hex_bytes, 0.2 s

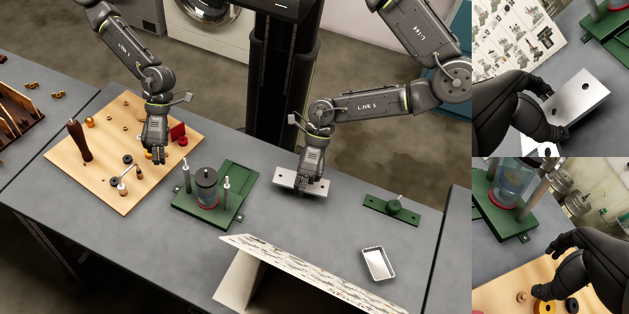R -181 911 680, 0 100 0, -12 0 -99, 50, tips 13 8 104, 20 70 105, 5 70 105, -8 34 56, -18 33 50. L 193 935 607, 0 100 0, 29 0 96, 48, tips 13 -9 105, 20 -70 106, 5 -70 105, -8 -33 50, -18 -33 46. Base. Camera 985, 2 81 59, 100 -2 0

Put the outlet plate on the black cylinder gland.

80080080080080080060880080080080080080080080080080080080080080080097773868280080184A95A8008008008008008008008008008017FF7F38007FA7F3800800800
